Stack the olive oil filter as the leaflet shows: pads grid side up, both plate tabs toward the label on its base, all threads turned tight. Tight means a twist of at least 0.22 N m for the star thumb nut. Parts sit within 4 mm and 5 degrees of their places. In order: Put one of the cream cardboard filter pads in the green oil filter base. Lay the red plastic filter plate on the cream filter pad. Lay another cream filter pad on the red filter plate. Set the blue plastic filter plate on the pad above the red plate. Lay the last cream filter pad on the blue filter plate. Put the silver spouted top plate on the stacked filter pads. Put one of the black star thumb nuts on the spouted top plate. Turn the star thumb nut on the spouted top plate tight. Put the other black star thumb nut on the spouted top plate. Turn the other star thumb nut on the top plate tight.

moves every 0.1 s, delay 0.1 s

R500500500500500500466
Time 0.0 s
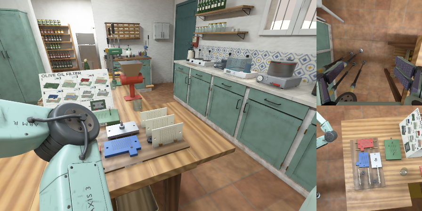C525 R412569237497600491456506590120e455546313

R501501504499505501500
R502502510498512503500
R505503519496521506500
R507503528495530508500
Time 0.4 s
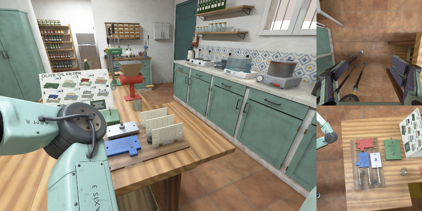C525 R413570241491599490471507595098e462547317

R509504535492538507500
R510505539489544506500e566514518
R510506541487546505500e566518514
R510506543486547504500
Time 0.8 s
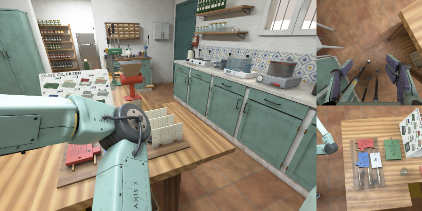C525 R416572256474596486528521594086e488552324

R511506543483546502500
R512506542481545500500
R511506542479545499500
R511507542478544498500e553519489
